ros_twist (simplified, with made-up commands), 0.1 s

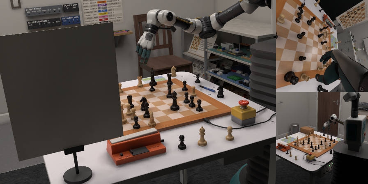R 500 -488 167, 15 -33 -93, 71 69 -13, 44, tips 15 18 124, 23 77 125, 6 76 125, -10 40 66, -21 39 60. Base. Camera 1428 901 591, -50 -80 -33, -83 55 -7

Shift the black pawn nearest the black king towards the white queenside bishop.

twist: {linear: {x: -0.007, y: 0.065, z: -0.112}, angular: {x: 0.63, y: 0.22, z: -0.23}}
gripper: {position: 0.044}
thumb: {thumb_x: 0.000, thumb_y: 0.000, thumb_z: 0.000}
index: {index_x: 0.000, index_y: 0.000, index_z: 0.000}
middle: {middle_x: 0.000, middle_y: 0.000, middle_z: 0.000}
ring: {ring_x: 0.000, ring_y: 0.000, ring_z: 0.000}
little: {little_x: 0.000, little_y: 0.000, little_z: 0.000}
cmd_vel: {linear: {x: 0.000, y: 0.000}, angular: {z: 0.00}}
